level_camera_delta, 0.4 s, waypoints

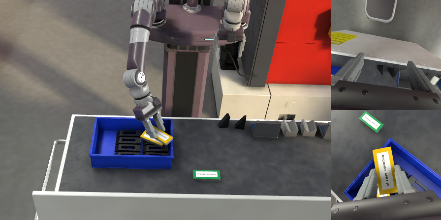R 15 1146 1155, 39 87 -31, -64 1 -77, 39. L 297 1015 1500, 0 100 0, 100 0 1, 94. Camera 2198, 3 67 74, 100 -4 0

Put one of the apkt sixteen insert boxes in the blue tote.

R457543496500510501495 L499500500
